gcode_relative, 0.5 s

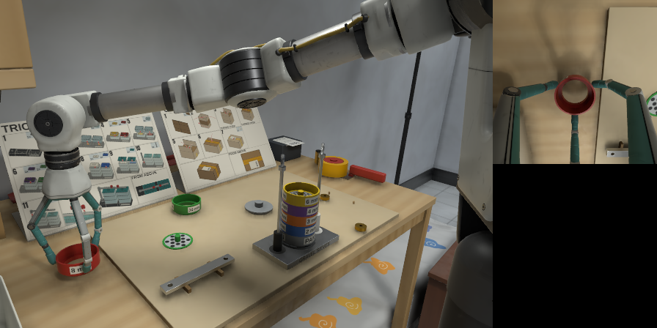R 690 -146 864, 0 0 -100, -90 -43 0, 79, tips 0 -46 199, 40 23 200, -40 23 199. Base. Camera 209 391 1301, 22 -92 -33, -97 -24 2

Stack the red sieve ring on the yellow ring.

G91 G1 X-80.4 Y-61.2 Z41.1 A0.0 B0.0 C0.0 S63.9
M100 (thumb) 0.0 1.0 0.1
M100 (index) -1.2 -0.8 -0.8
M100 (middle) 1.2 -0.1 0.3
